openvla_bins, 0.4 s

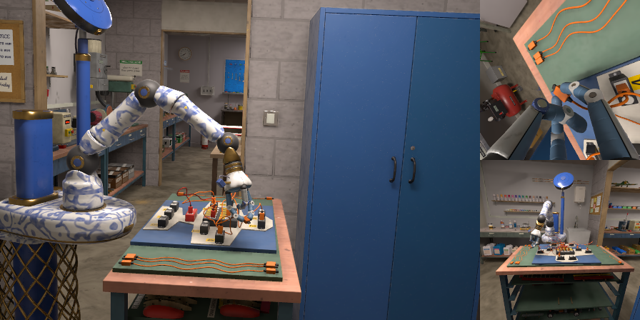R 17 184 1518, 23 96 -19, -39 26 88, 21, tips 0 28 101, 13 2 147, -15 2 148. Base. Camera 555, 4 -99 -15

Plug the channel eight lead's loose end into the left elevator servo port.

102 84 163 136 229 110 12 128 128 128 128 128 128 128 128 128 128 128 128
